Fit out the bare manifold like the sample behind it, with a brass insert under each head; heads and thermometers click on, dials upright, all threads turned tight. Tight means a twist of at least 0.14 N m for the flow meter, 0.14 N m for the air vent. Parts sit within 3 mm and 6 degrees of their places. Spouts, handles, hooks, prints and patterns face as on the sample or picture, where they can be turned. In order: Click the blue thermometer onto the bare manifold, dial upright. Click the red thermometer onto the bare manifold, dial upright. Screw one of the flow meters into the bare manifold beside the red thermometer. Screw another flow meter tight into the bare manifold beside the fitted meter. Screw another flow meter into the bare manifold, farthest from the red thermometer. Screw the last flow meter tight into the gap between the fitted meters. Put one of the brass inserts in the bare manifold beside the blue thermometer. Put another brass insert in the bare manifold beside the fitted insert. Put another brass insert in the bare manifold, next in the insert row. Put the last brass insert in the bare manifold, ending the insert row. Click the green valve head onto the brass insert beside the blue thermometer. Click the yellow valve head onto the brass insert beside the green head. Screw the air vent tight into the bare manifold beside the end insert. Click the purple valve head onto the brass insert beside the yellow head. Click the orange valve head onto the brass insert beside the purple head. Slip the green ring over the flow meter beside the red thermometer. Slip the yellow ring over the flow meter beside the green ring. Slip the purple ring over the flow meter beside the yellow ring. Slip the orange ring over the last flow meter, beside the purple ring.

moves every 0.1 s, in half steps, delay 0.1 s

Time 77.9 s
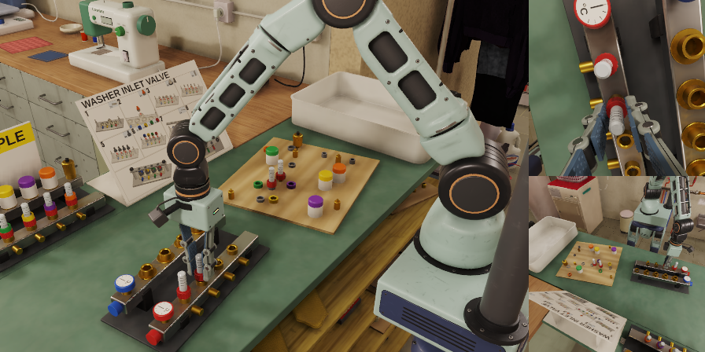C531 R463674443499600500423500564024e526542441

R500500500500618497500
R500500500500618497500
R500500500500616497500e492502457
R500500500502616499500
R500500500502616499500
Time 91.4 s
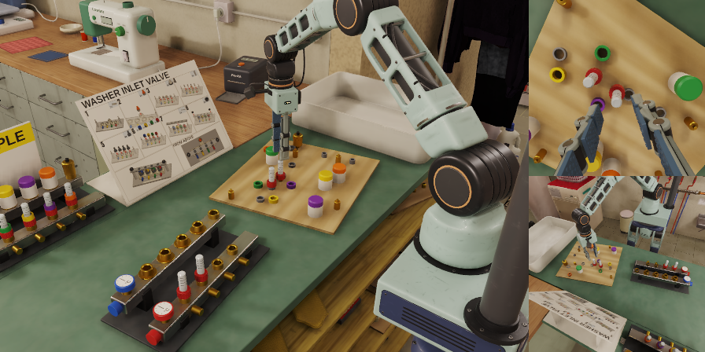C531 R506666556500600499466501594040e543557487

hold
R500500500503500500493
hold
R500500500500500500500
R500500500
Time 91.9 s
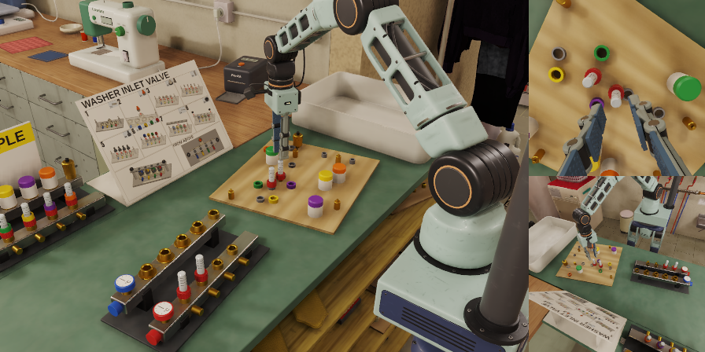C531 R506666556500600500466500594033e543557487

R500506500500520500500
R499518498500552500500
R497536497500556500500
R499550498500530500500
R500554500
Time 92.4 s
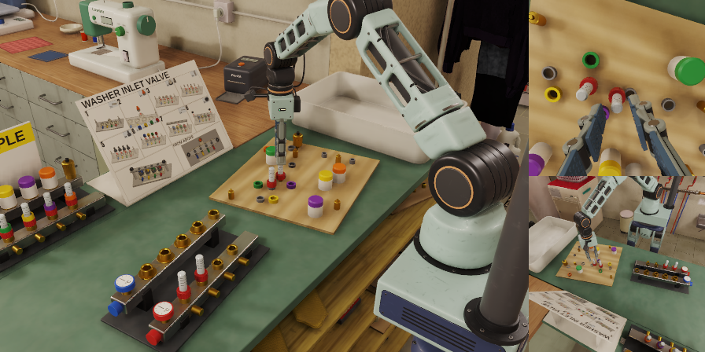C531 R505672556500600500496500600033e540559487

R503552500
R500542500
R500532500
R500518500
hold
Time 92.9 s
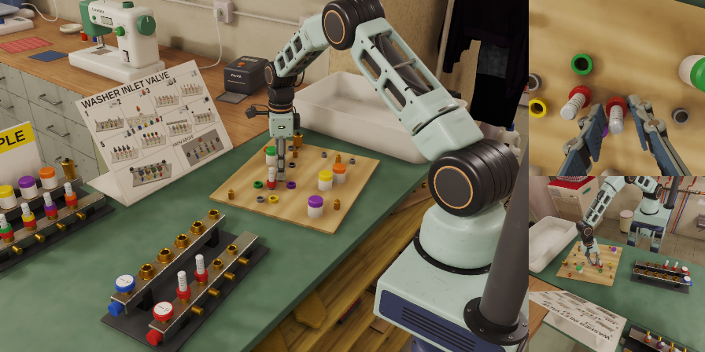C531 R506683556500600500497500600033e538565490

hold
hold
R498500501502500499467
hold
R499500498500500500500
hold
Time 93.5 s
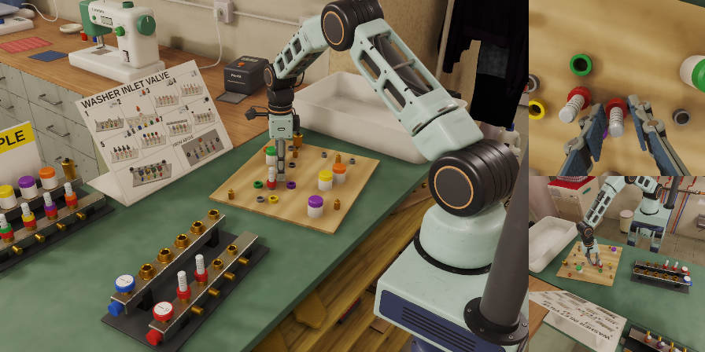C531 R505684556500600501497499600028e538565490

hold
hold
R500490500
R501474502
R500454500
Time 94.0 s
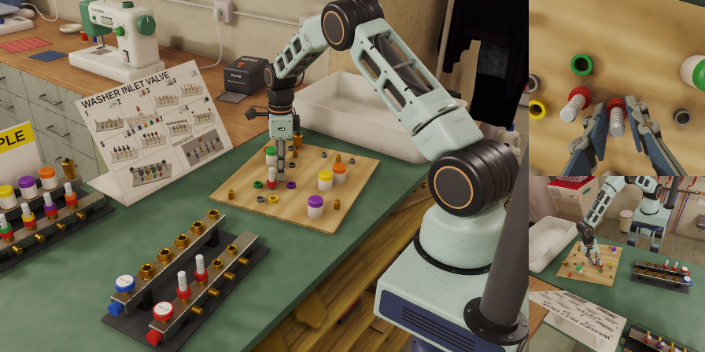C531 R505683556500600500497500600024e538564490

R500438500e504472480
R498430494e505468475
R495432485e506464474
R489444462499488498500e507460465
R479462436499466498500e509454458
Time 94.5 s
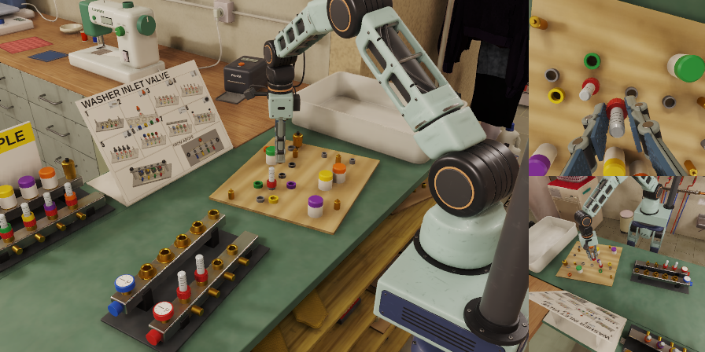C531 R505667554500600501497499600024e540556484

R472478416500440500500e510454454
R470484404500420500500
R469490400497408500500
R469494400497404500500
R469496400497404500500
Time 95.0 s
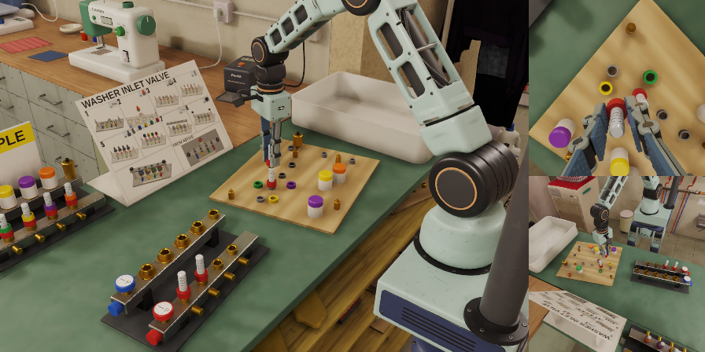C531 R498660532500600501442499581024e543544472

R469494400499406498500
R469494400499406498500
R469496400498406501500
R468496401498406501500
R468496401497406500500
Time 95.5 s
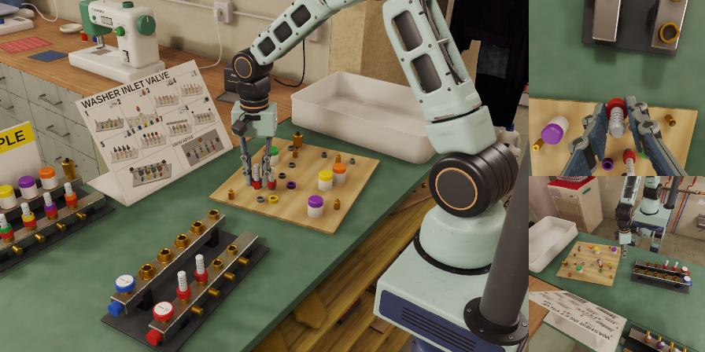C531 R489659502500600501400500495024e548536462

R468498398497406500500
R469500400497406500500
R471504406497406500500
R473512417499406498500e487502491
R479520436498414501500e487508506
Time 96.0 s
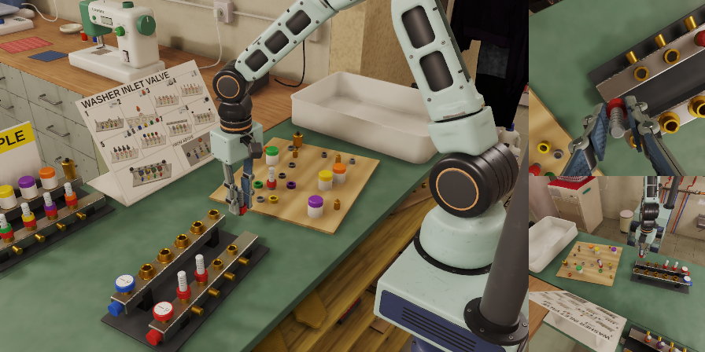C531 R481659477500600501435501424024e547535458

R489524459498430501500e496518535
R496520483498454501500e501518541
R496510495498480501500e502510524
hold
hold
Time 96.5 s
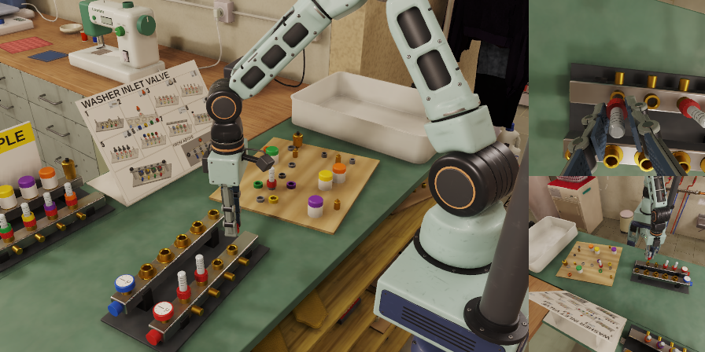C531 R478664467500600500484500401024e546538464

hold
R498518501e492512515
R495534504e485524529
R494540502e485528534
R496534501e488526532
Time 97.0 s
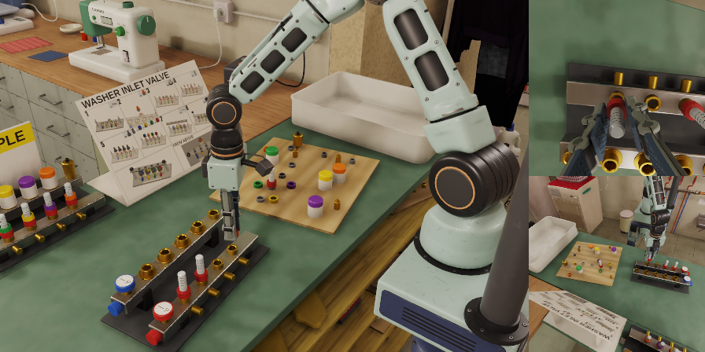C531 R477667467500600500484500401024e544540467

R500526500
R500520500500504500500
R500512500500524500500
R500504500501548502500
R498504501501576502500
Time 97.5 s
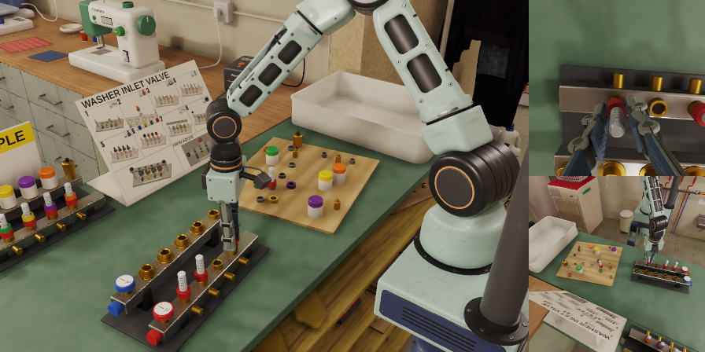C531 R477674468500600500476500403024e541544471

R498504501500596500500
R498504501500608500500
R500504500502610499500
R500504500502608499500
R500504500502610499500
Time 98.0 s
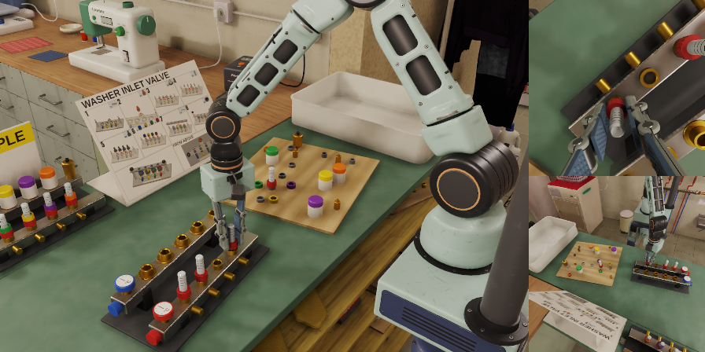C531 R477674467500600500411500455024e538541463

R498504501502610499500
R498504501502610499500
R500502500502610499500
R500502500502610499500
R500502500502608499500
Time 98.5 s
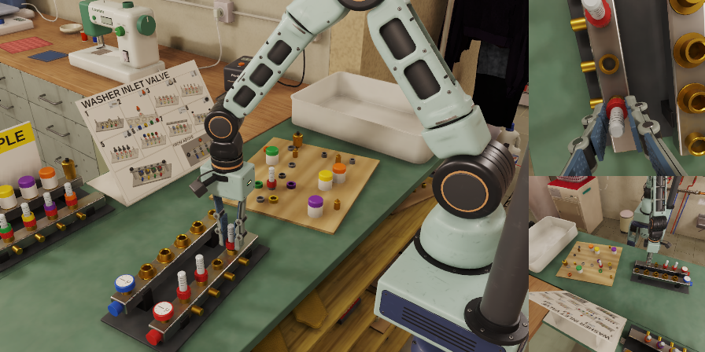C531 R477674467499600500415500552024e535539455

R500502500502608499500
R500502500502610499500
R500502500502610499500
R500502500502608499500
R500502500502608499500
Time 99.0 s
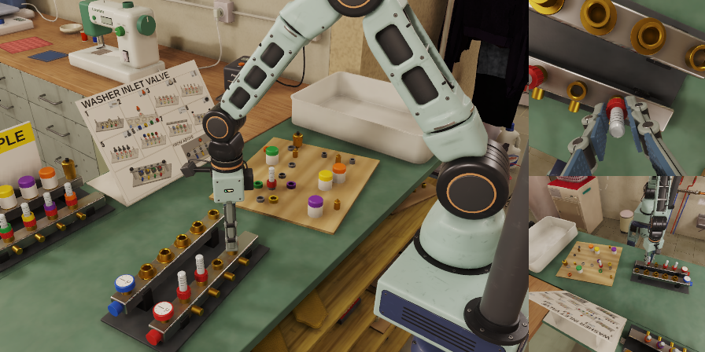C531 R477674467499600500500500600024e532539446

R500502500502608499500
R500502500502608499500
R500502500502608499500
R500502500502608499500e482508460
R500502500502606499500
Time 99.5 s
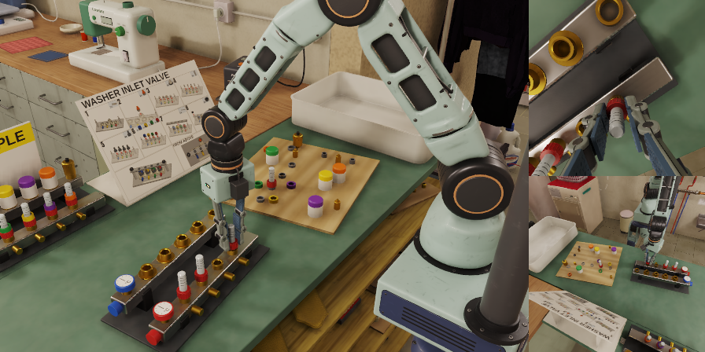C531 R477674468499600500590500544024e528540436

R500502500502608499500
R500502500502608499500
R500502500502608499500
R499502498502608499500
R499502498502608499500
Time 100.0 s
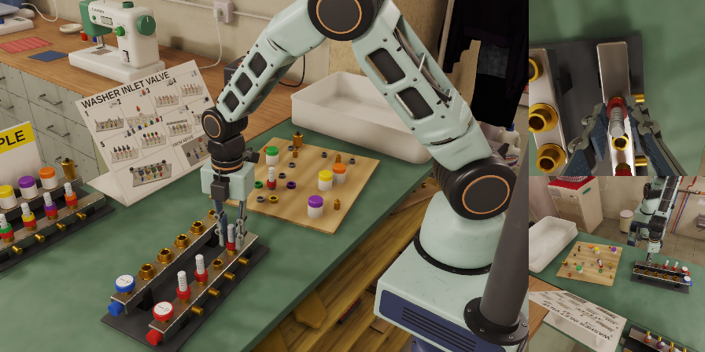C531 R477674468499600500585501447024e524542427

R497502500500608500500
R498502501500608500500
R498502501500608500500
R500502500500608500500e479526455
R497500500502606499500
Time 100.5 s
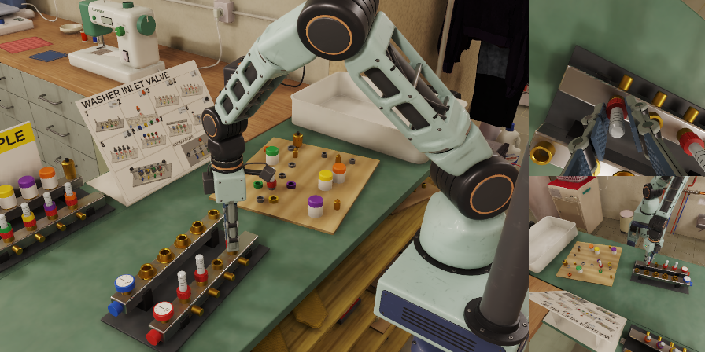C531 R477674467500600500510500400024e521545420

R497500500502600499500
R498500501500564500500
hold
hold
hold
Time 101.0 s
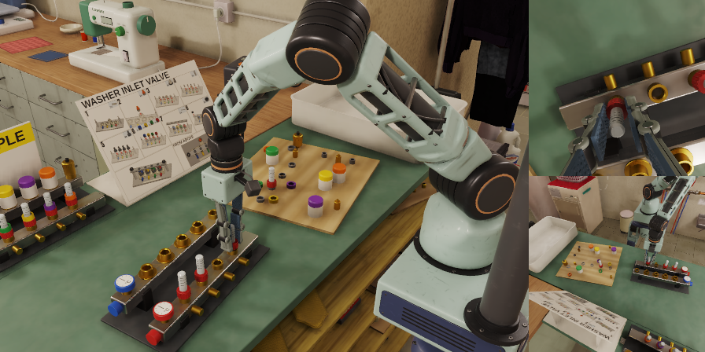C531 R477674467500600500445500417024e517550412

R498500501500500500512
hold
hold
hold
R502500499500472500500
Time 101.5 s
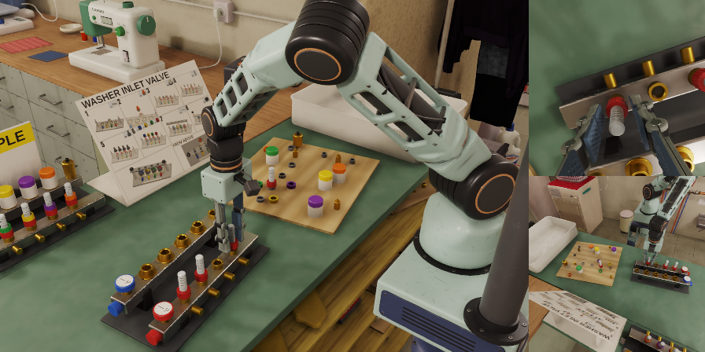C531 R477674468500600500444500417037e517550412

R502498499500426500500
R500496500500394500500
R500498500500386500500e515480532
R498500501500384500500
R500500500499384498500
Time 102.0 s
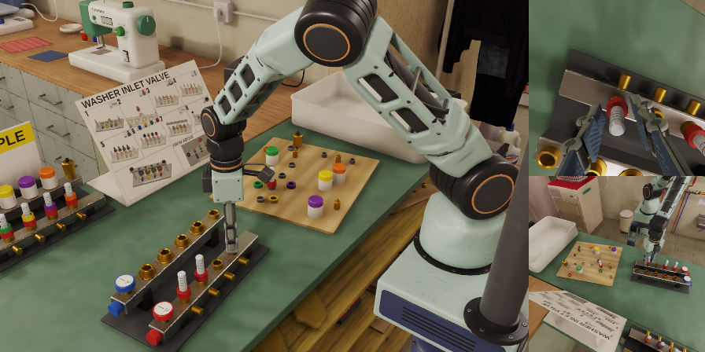C531 R477674467500600501521501402037e520546418

R500500500497384500500
R500500500498384501500
R500500500498384501500
R500498500499384498500
R500498500499384498500
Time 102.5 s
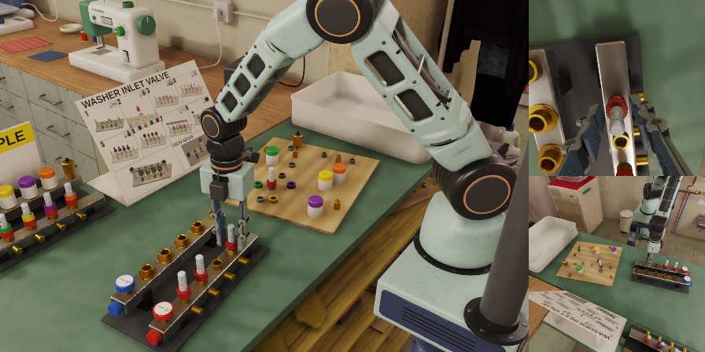C531 R477674467500600500599500485037e526541430

R500500500498386501500
R500502500498384501500
R500500500500384500500
R500500500499384498500
R500500500499384498500
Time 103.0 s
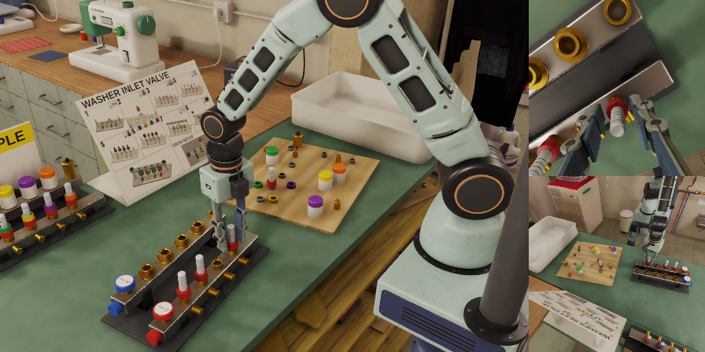C531 R477674467500600501568499574037e529539438

R500500500497384500500e511498528
R500500500497384500500
R500500500500384500500
R501500502500382500500
R502500499498386501500
